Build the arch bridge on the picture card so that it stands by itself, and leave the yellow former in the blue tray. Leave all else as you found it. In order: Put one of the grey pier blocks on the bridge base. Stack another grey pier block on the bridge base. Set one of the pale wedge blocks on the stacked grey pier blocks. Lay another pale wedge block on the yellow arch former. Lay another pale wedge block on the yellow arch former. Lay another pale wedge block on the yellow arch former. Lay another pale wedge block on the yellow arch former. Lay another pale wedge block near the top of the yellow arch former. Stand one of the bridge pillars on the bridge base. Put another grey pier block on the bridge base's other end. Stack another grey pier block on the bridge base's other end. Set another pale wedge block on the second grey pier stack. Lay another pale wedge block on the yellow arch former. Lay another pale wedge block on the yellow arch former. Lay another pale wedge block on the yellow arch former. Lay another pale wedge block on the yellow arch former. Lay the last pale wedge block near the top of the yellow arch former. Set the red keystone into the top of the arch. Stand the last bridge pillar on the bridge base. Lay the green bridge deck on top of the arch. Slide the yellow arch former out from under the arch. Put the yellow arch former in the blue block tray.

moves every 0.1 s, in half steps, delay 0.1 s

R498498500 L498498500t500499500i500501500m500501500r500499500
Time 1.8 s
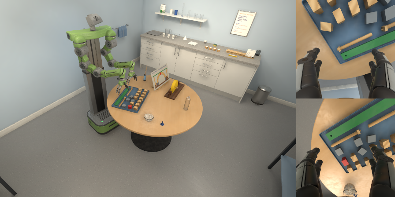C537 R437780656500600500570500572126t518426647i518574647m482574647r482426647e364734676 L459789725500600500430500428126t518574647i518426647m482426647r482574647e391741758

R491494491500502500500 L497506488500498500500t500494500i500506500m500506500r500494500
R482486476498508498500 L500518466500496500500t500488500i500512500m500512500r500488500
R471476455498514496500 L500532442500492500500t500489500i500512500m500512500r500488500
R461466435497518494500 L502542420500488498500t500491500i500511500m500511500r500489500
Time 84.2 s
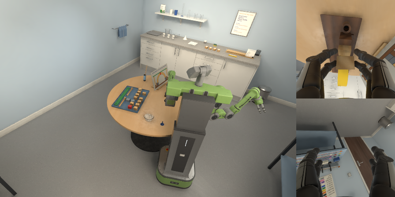C537 R801745568569571512519466592126t518426647i518574647m482574647r482426647e713763552 L594794712515594529411500545039t518528647i518472647m482471647r482528647e576765623

hold
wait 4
L496498498
Lm500509497r500491497
hold
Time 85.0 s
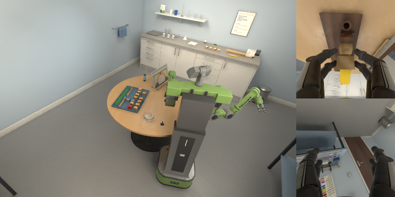C537 R801745568569571512519466592126t518426647i518574647m482574647r482426647e713763552 L595794712516594531412500547039t518528647i518472647m482472647r482528647e576765622

hold
Lr500491498
L498504498
L498516498
L498526500502502500500m500510498
L498528500
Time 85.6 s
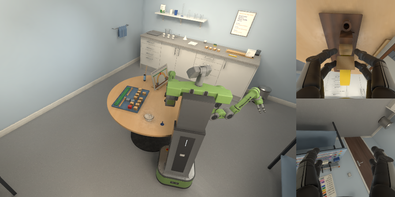C537 R801745568569571512519466592126t518426647i518574647m482574647r482426647e713763552 L595796712516594531412500547039t518528647i518472647m482472646r482528646e576766622

L498524500502500498500
L498518500
L498512500
L498512500r500490499
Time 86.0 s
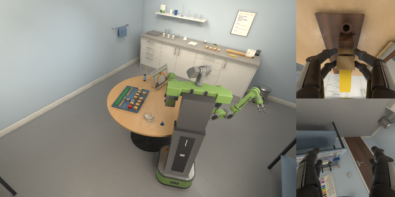C537 R801745568569571512519466592126t518426647i518574647m482574647r482426647e713763552 L595801713517593532412500548039t518528647i518472647m482472646r482528646e576769621

L500508500m500510499
L500504500
hold
Lr500490498
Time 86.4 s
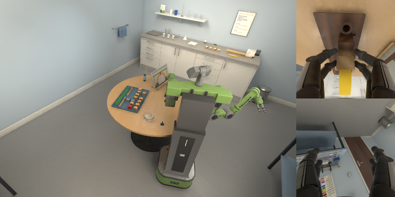C537 R801745568569571512519466592126t518426647i518574647m482574647r482426647e713763552 L595803713517593532412500548039t518528647i518472647m482472647r482528647e576769621

hold
Lt500505500i500495500m500505498r500494498
Lt500507500i500493500m500502499r500498499
Lm500500499r500499499
Lm500500499r500500499
Lm500499499r500500499
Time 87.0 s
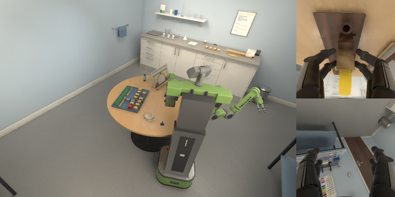C537 R801745568569571512519466592126t518426647i518574647m482574647r482426647e713763552 L595803713517593532412500548051t518534647i518467647m482471646r482529646e576769620

Lm500498499r500501499
Lm500498500r500502500
Lm500497501r500503500
Lm500497501r500504501
Lm500497501
hold
L496490498t500502500i500498500m500497500r500503500
L495472493
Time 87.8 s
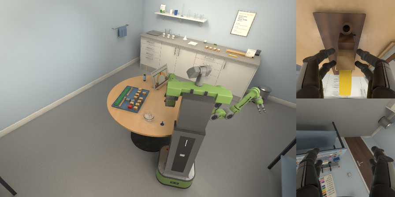C537 R801745568569571512519466592126t518426647i518574647m482574647r482426647e713763552 L595803713517593532412500548053t518535647i518466647m482466647r482534646e576769620

L487456487r500502500
L476444479
L455454471496498502500
L426482462492496503500
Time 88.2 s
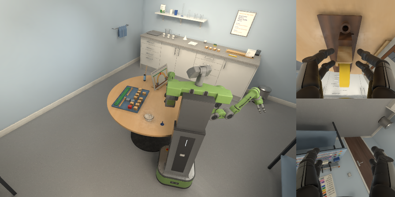C537 R801745568569571512519466592126t518426647i518574647m482574647r482426647e713763552 L593795711517593532412499548056t518536647i518464647m482464647r482536646e575767620

L404510454489494505500
L397520451489494505500
L394520453488496503500
L394520453488496503500
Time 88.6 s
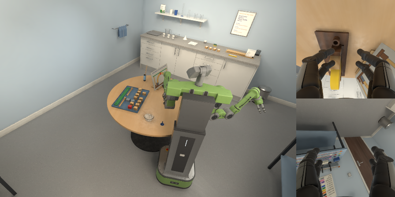C537 R800745568569571512519466592126t518426647i518574647m482574647r482426647e713763552 L575794702513595528410499544056t518536647i518464647m482464647r482536646e568769615

L395520451489494505500
L397520451489494505500
L396520453487494505500
L394520453487494505500
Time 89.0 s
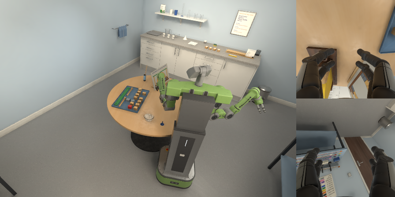C537 R800745568569571512519466592126t518426647i518574647m482574647r482426647e713763552 L554799691510597521409501541056t518536647i518464647m482464647r482536646e560770609

L397520451489494505500
L397520451489494505500
L396520453489494505500
L398520453489494505500
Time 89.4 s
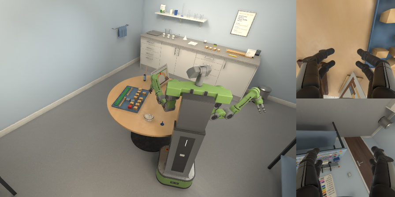C537 R800745568569571512519466592126t518426647i518574647m482574647r482426647e713763552 L532803681507599514407501537056t518536647i518464647m482464647r482536646e552770606

L398520453489494505500
L398518453491496505500e465492492
Re504504502 L398518453491496505500e465488490
L402518453491494507500e464494494
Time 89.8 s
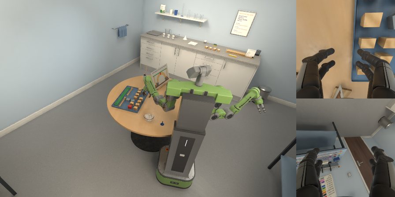C537 R800745568569571512519466592126t518426647i518574647m482574647r482426647e713763552 L510807671504600507406501534056t518536647i518464647m482464647r482536646e544770604

L416516459491494505500
L437510469494496503500
L458506481496498504500
L481502490
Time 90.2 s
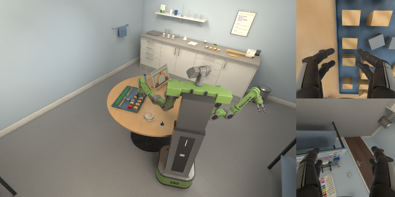C537 R800745568569571512519465592126t518426647i518574647m482574647r482426647e714764552 L492811662502600501405501530056t518536647i518464647m482464647r482536646e536768603

hold
hold
hold
hold
